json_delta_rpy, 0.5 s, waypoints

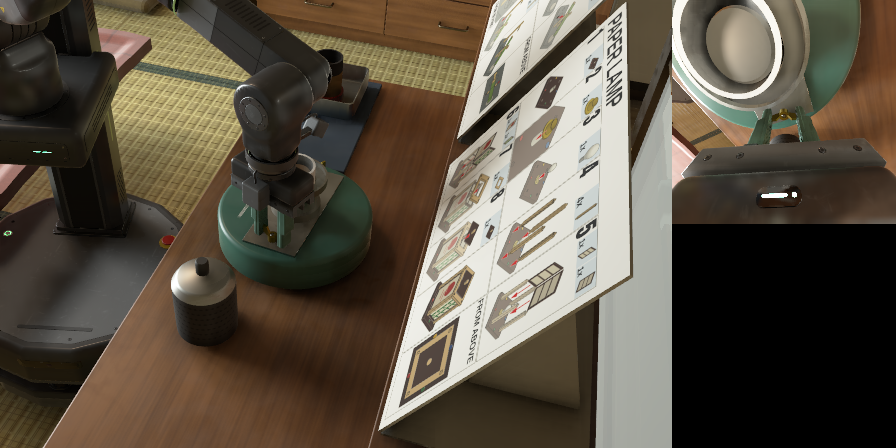R 484 511 83, 0 0 -100, 58 82 0, 33. Camera 1293 582 849, -74 2 -68, -2 100 5

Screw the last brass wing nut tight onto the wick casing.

{"arm": {"position": {"x": 0.9, "y": -1.4, "z": -1.1}, "rotation": {"roll": 0.0, "pitch": 0.0, "yaw": -24.2}, "grip": 0.43}}
